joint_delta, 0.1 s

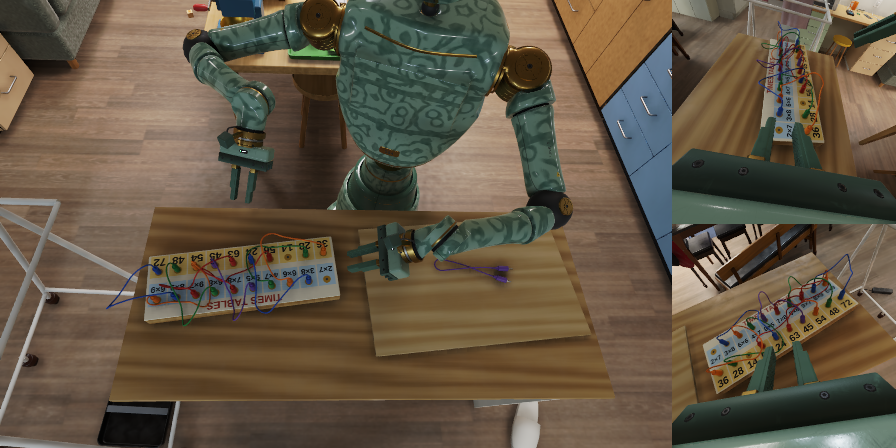R joints 58 68 -49 133 74 -90 -99, 494 -283 1076, 70 6 -71, 9 -100 1, 25. L joints 67 33 -62 97 -113 59 -36, 548 10 1047, 27 -77 -58, -95 -33 -1, 25. Torso joints 355. Base. Camera 877 44 1849, -45 -11 -89, -32 95 4

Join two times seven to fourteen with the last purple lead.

L602574444559491663500500 B500500500
